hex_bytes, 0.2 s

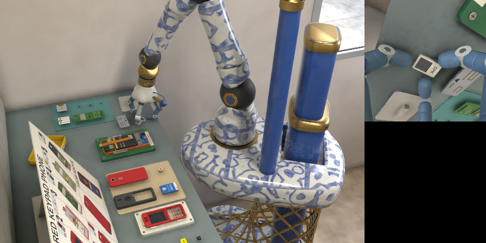R -147 995 1363, -16 98 -5, -93 -17 -32, 36, tips 0 -26 133, 22 13 133, -22 12 133. Base. Camera 1000, 0 59 80, 100 0 0

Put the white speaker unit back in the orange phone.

8057F3812800800800BF5800800800800800800800800800800800800
